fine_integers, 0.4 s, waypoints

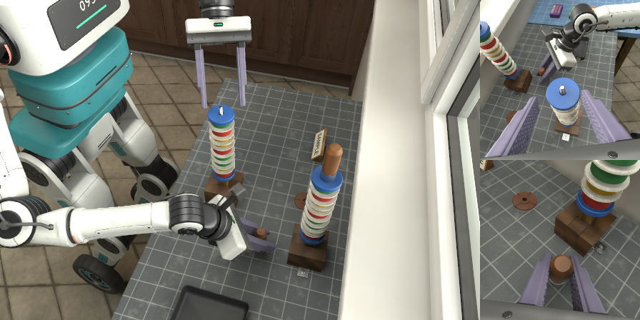R 630 -149 52, 46 45 -77, 70 -71 0, 27. L 466 -20 304, 32 -56 -76, -87 -50 0, 68. Base. Camera 763 -587 870, -27 59 -76, 91 42 0
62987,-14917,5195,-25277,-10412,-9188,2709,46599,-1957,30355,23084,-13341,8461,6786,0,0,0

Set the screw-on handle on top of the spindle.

60092,-13164,13486,-25027,-10673,-9143,0,48252,7579,30488,23674,-12570,8726,6786,-3,1,3
